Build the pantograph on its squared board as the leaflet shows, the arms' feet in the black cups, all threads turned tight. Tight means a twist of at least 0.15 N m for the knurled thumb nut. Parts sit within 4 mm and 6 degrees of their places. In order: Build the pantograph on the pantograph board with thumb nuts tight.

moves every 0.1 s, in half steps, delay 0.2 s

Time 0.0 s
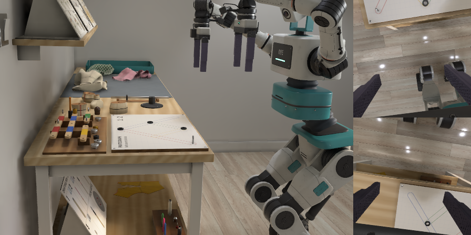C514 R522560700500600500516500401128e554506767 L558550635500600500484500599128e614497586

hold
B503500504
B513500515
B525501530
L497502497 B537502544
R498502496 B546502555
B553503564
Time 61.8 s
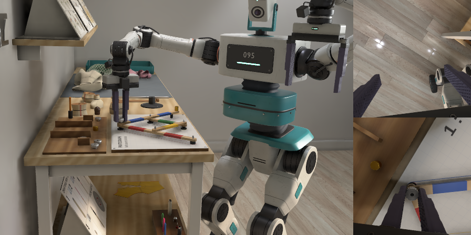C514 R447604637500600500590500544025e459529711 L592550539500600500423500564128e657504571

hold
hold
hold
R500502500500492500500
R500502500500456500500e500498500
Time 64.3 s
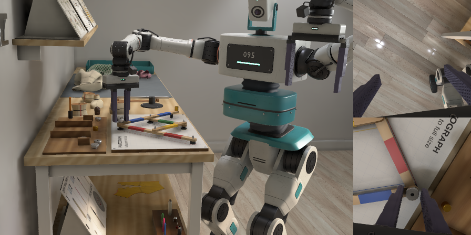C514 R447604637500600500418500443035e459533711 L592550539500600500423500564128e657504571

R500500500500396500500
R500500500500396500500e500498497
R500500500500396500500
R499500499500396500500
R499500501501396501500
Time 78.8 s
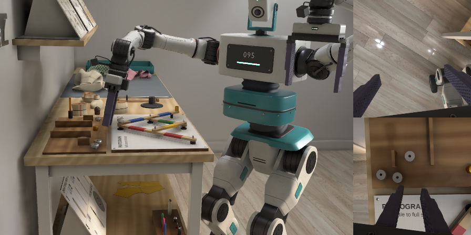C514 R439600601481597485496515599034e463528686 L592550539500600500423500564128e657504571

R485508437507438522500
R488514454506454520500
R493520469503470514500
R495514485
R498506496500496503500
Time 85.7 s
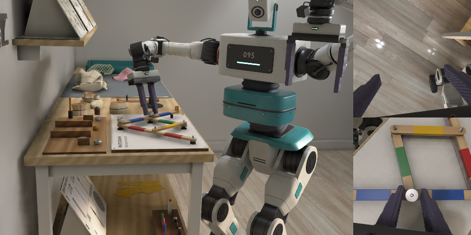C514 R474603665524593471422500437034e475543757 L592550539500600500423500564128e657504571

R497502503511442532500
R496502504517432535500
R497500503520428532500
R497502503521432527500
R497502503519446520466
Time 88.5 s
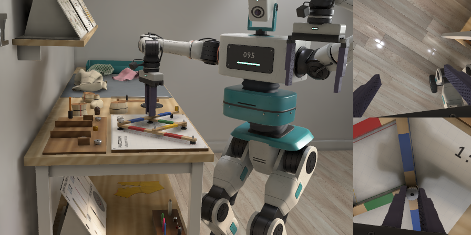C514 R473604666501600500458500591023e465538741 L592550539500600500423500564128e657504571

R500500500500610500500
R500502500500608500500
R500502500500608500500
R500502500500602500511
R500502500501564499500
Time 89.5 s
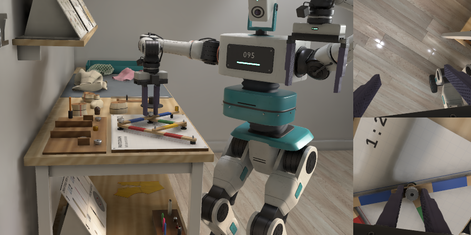C514 R473604666500600500589500546034e465538741 L592550539500600500423500564128e657504571

R500500500500400500500e500496500
R500500500500396500500
R500500500499396501500
R500500500499396501500
R500500500500396500500
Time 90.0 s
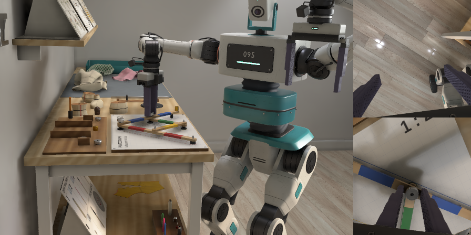C514 R473604666501600500537500593034e465538741 L592550539500600500423500564128e657504571

R500500500500396500500
R500500500500396500500e501494499
R500500500500396500500
R500500500500396500500
R500500500500396500500
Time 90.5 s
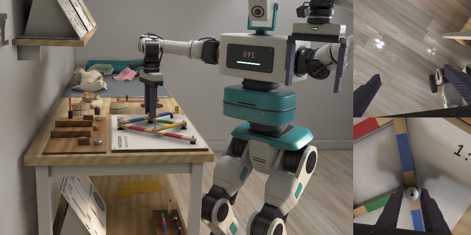C514 R473604666500600500444500583034e465538741 L592550539500600500423500564128e657504571

R500500500500396500500
R500500500500396500500
R500500500500396500500
R499500501500398500500e501496499
R500500500500398500500
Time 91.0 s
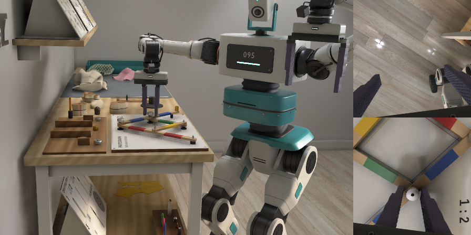C514 R473604666500600500400500499034e464539740 L592550539500600500423500564128e657504571

R500500500500396500500
R500500500500396500500
R500500500500396500500
R500500500500396500500
R500500500500396500500e501494499
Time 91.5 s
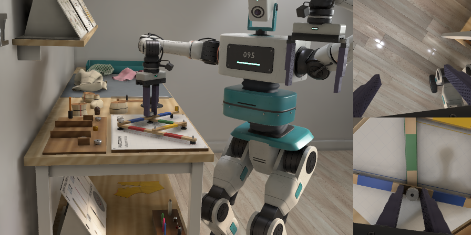C514 R473604666500600500445500416034e465539740 L592550539500600500423500564128e657504571

R500500500500396500500
R500500500500396500500
R500500500500396500500
R500500500501396501500
R500500500501396501500
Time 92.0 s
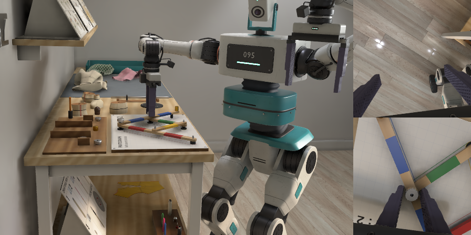C514 R473604666500600500539500408034e465539741 L592550539500600500423500564128e657504571

R500500500500404500500
R500500500500440500500
hold
R500500500
R500500500500500500466
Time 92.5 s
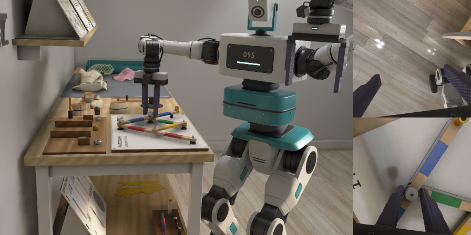C514 R473604666500600500595500468034e465540741 L592550539500600500423500564128e657504571

hold
hold
hold
hold
hold
hold
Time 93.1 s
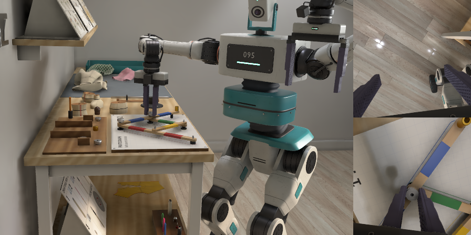C514 R473604666500600500595500470023e465540741 L592550539500600500423500564128e657504571

hold
R500500500500544500500e501490499
R500500500500588500500
R500500500500602500500
R500500500500604500500
R500500500500604500500
R500500500500604500500
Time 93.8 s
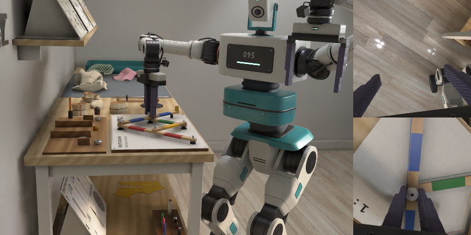C514 R473604666500600500560500420023e465539740 L592550539500600500423500564128e657504571

R500500500500604500500
R500500500500604500500
R500500500500604500500e501492501
R500500500500604500500
R500500500499604501500
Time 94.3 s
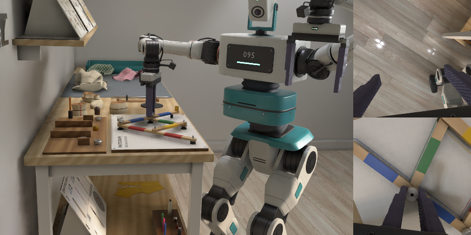C514 R473604666500600501467501406023e464539740 L592550539500600500423500564128e657504571

R500500500499604501500
R500500500500604500500
R500500500500604500500
R500500500500604500500
R500500500500604500500
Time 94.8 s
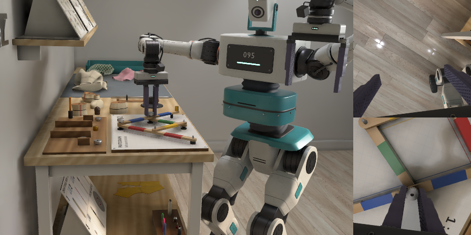C514 R473604666500600501403500475023e464539740 L592550539500600500423500564128e657504571

R500500500500604500500e501494501
R500500500500604500500
R500500500500604500500
R500500500500604500500
R500500500500604500500
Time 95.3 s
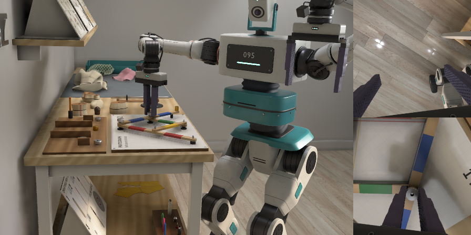C514 R473604666501600500425500566023e465538740 L592550539500600500423500564128e657504571

R500500500500604500500
R500500500500604500500e501494501
R500500500500604500500
R499502499500604500500
R500502500500604500500
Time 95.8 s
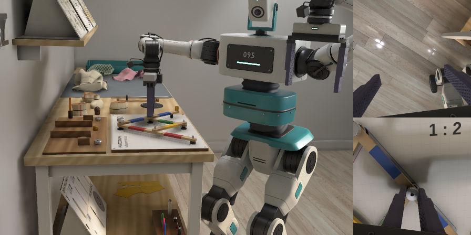C514 R473604666500600500514500599023e465538741 L592550539500600500423500564128e657504571

R500502500500604500500
R500502500500598500511
R500502500500560500500
R500500500500520500500
hold
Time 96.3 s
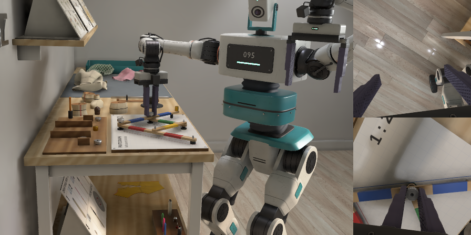C514 R473604666500600499587500549023e465539741 L592550539500600500423500564128e657504571

R501500499500492500500
R501500499500456500500
R500500500500418500500e501492499
R500500500500400500500
R499500499500396500500
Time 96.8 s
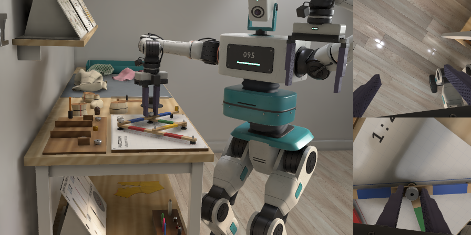C514 R473605666500600500577500564034e465539741 L592550539500600500423500564128e657504571

R499500501500396500500
R499500501500396500500
R500500500500396500500
R500500500500396500500
R500500500500396500500
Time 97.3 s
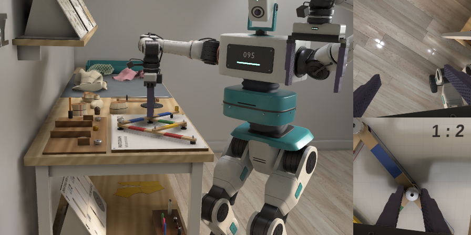C514 R473605666501600500490500599034e465539741 L592550539500600500423500564128e657504571

R500500500499396501500e501496499
R500500500499396501500
R500500500500398500500
R500500500500398500500
R500500500500396500500
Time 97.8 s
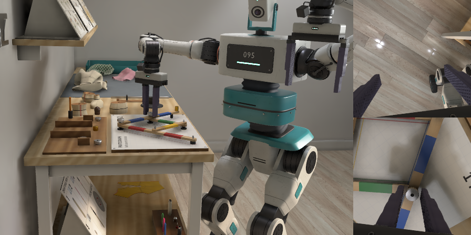C514 R473604666500600500411500546034e465538741 L592550539500600500423500564128e657504571

R500500500500396500500e501494501
R500500500500396500500
R500498500500396500500
R500500500501396499500
R500502500500396500500
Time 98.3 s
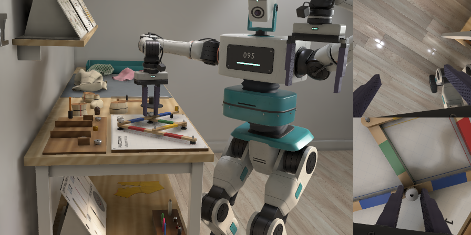C514 R473604666500600500412500452034e465538740 L592550539500600500423500564128e657505571

R500500500500396500500
R500500500500396500500
R500500500500396500500e500498500
R500500500500396500500
R500500500500396500500
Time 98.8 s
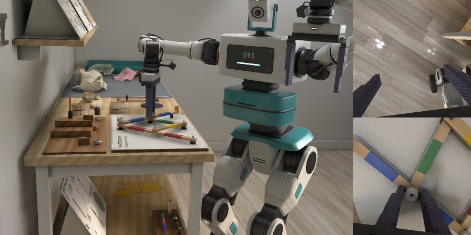C514 R473605666500600500491500400034e464539740 L592550539500600500423500564128e657505571

R500502500500398500500
R500500500500398500500
R500500500501396501500e500494500
R500500500500402500500
R500498500500440500500
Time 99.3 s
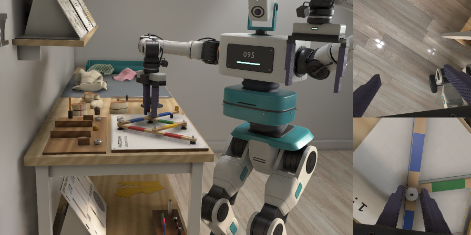C514 R473605666500600500577500437034e465540741 L592550539500600500423500564128e657504571

R500500500500480500500
hold
R500500500500500500466
hold
hold
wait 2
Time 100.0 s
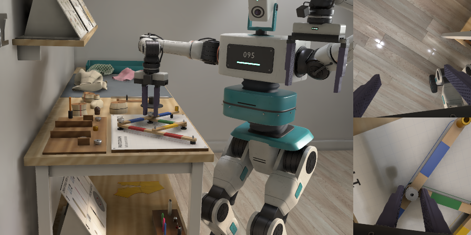C514 R473605666500600500595500469034e465539741 L592550539500600500423500564128e657504571

hold
hold
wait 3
R500500500500544500500
R500500500500588500500
R500500500500602500500
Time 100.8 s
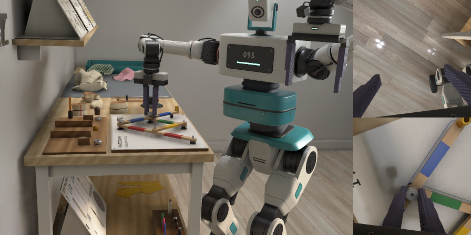C514 R473605666500600500595500469023e465539741 L592550539500600500423500564128e657504571

R500500500500602500500
R500500500500604500500e501492501
R500500500500604500500
R500500500500604500500
R500500500500604500500
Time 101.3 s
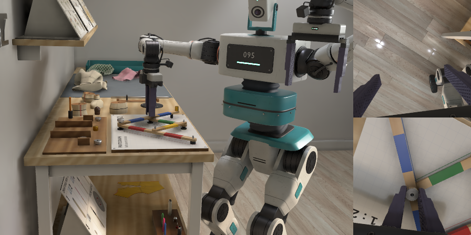C514 R473605666500600500534500406023e465539741 L592550539500600500423500564128e657504571

R500500500500604500500
R500500500500604500500
R500500500500604500500
R500500500500604500500
R500500500500604500500e501494501
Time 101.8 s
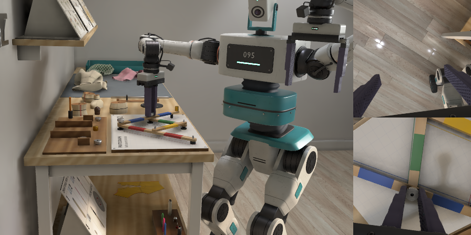C514 R473605666500600500441500419023e465539740 L592550539500600500423500564128e657504571

R500500500500604500500
R500500500500604500500
R499500499500604500500
R499500499500604500500
R500500500500604500500
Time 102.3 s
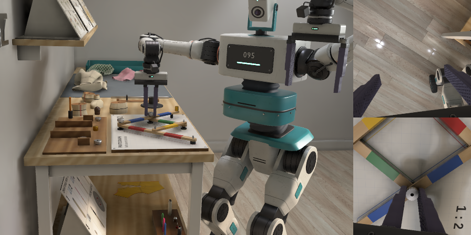C514 R473605666500600500400500504023e465539740 L592550539500600500423500564128e657504571

R500500500500604500500
R500500500500604500500e501494501
R500500500500604500500
R501500499500604500500
R501500499500604500500
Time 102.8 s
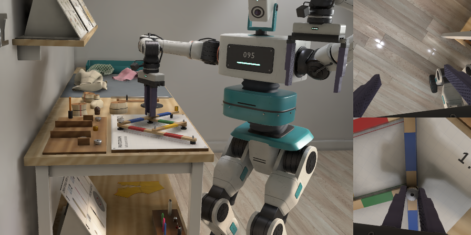C514 R473605666501600500448500586023e465539741 L592550539500600500423500564128e657504571

R500502500500604500500
R500502500500604500500
R500502500500604500500e501492501
R500502500500604500500
R500502500500596500511
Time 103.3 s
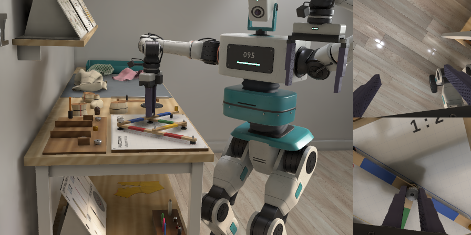C514 R473605666500600500542500591023e465539741 L592550539500600500423500564128e657504571

R500502500500560500500
hold
hold
R500500500500492500500
R500498500500456500500
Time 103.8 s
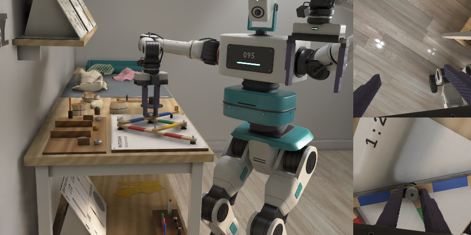C514 R473605666500600500589500545034e465538741 L592550539500600500423500564128e657504571

R500498500500418500500
R500500500500400500500
R500502500500396500500
R500500500500396500500
R499500501500396500500
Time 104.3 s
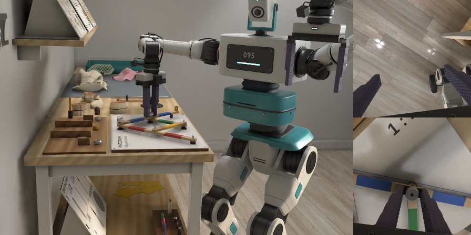C514 R473605666500600500555500583034e465539741 L592550539500600500423500564128e657504571

R500500500500396500500e500496500
R500500500500396500500
R500500500500396500500
R500500500500398500500
R500498500500396500500
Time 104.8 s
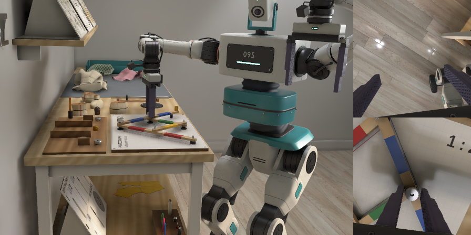C514 R473605666500600500461500592034e464538740 L592550539500600500423500564128e657504571

R500500500500396500500e501494501
R500500500500396500500
R500500500500396500500
R501500501500396500500
R500500500500396500500
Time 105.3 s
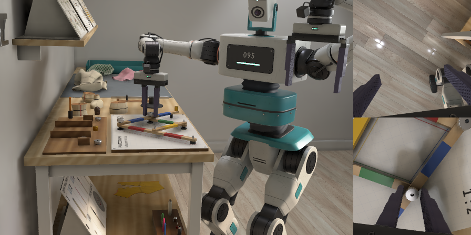C514 R473605666500600500402500519034e464538740 L592550539500600500423500564128e657505571

R500500500500396500500
R500502500500398500500
R500500500500398500500e501494501
R500500500501396499500
R500498500500396500500
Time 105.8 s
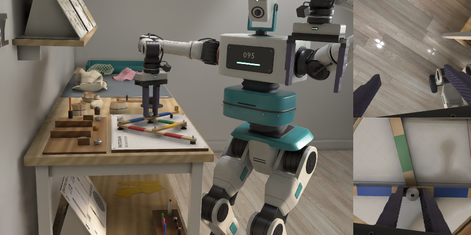C514 R473605666499600500430500429034e464539740 L592550539500600500423500564128e657505571

R500500500500396500500
R500500500500396500500
R500500500500396500500
R500500500500396500500
R500500500501396501500e500494500
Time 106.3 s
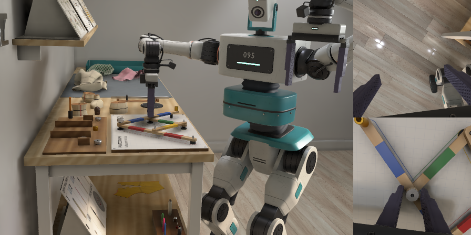C514 R473605666500600500520500402034e465539741 L592550539500600500423500564128e657504571

R500500500501396501500
R500500500500404500500
R500500500500440500500
R500500500500478500500
hold
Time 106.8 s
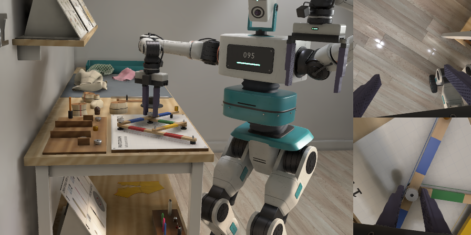C514 R473605666500600500592500460034e465539741 L592550539500600500423500564128e657505571

R500500500500502500466
hold
hold
hold
hold
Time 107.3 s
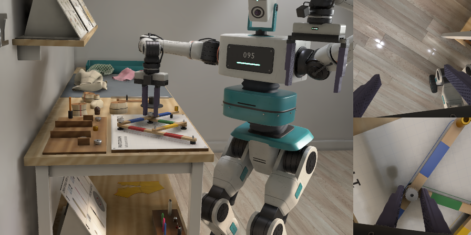C514 R473605666500600500595500469034e465539741 L592550539500600500423500564128e657505571

hold
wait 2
R500500500500544500500
R500500500500590500500
R500500500500606500500
R500500500500606500500
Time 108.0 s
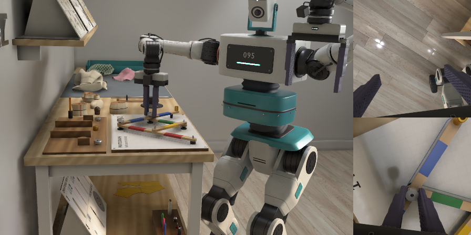C514 R473605666500600500590500457023e465539741 L592550539500600500423500564128e657505571

R500500500500606500500e500494500
R500500500500606500500
R500502500500606500500
R500500500500608500500
R500500500500608500500
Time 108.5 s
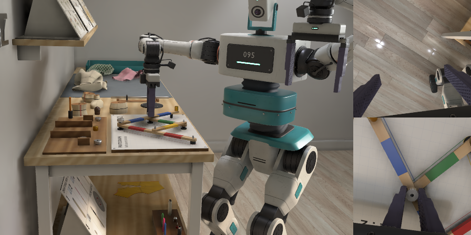C514 R473605666499600500512500401023e464539740 L592550539500600500423500564128e657504571

R500502500500606500500
R500502500500606500500e502494504
R500502500500608500500
R500502500500608500500
R500502500500606500500
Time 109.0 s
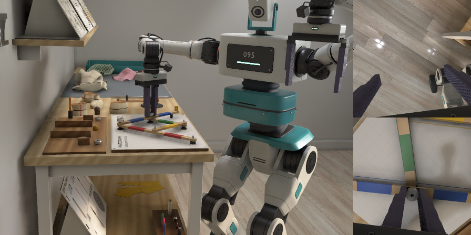C514 R473605666500600501423500437023e464539740 L592550539500600500423500564128e657504571

R500502500500606500500
R500502500500608500500
R500502500499608501500
R500502500499606501500e503492506
R500502500500606500500
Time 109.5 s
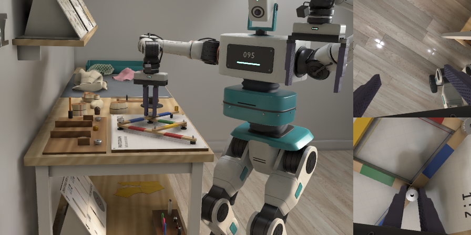C514 R473605666500600500405500532023e464539740 L592550539500600500423500564128e657504571

R500502500500608500500
R500502500500608500500
R500502500500604500500
R500502500500588500500
R501502499500566500500
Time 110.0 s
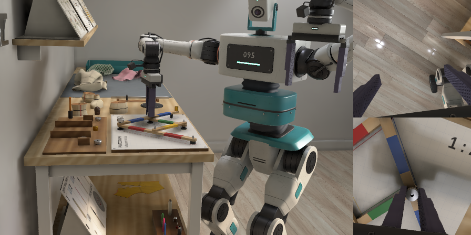C514 R473605666500600500476500597023e465538741 L592550539500600500423500564128e657504571

R501502499500538500500
R501502499500516500500
hold
hold
R500500500500500500500
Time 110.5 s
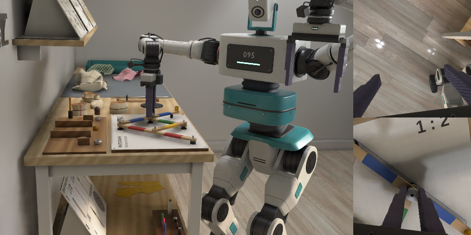C514 R473605666500600500524500597023e465539740 L592550539500600500423500564128e657504571

hold
hold
hold
R500500500500500500511
hold
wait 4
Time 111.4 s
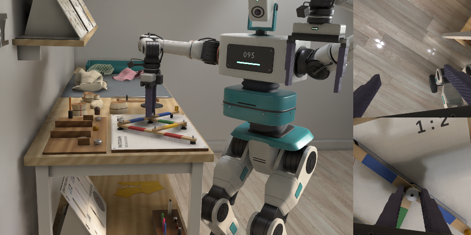C514 R473605666500600500525500597034e465539740 L592550539500600500423500564128e657504571

R500478500499502499508
R497460492499500499500
R478464458497484503500
R458480421495466506500
R446494399493454507500
R442502392493452510500e479486416
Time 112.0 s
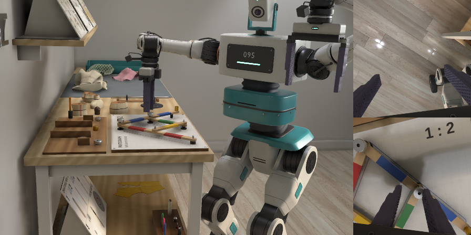C514 R470598660499600498517502599042e463537737 L592550539500600500423500564128e657504571

R440506391493450513500e485488413
R440506388492450514500e491490415
R440506388493450513500e495500414
R439506389493450513500e501500414
R440508391495450514500
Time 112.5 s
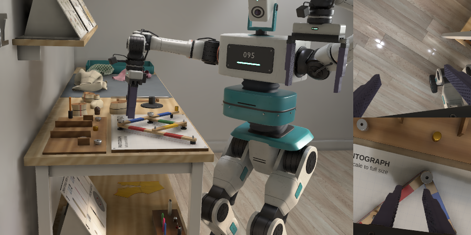C514 R454599630492599491471506596042e459534714 L592550539500600500423500564128e657504571

R440504391495452517500
R442506395495454517500
R448510406496458516500
R460516431496470513500
R474520457498484509500
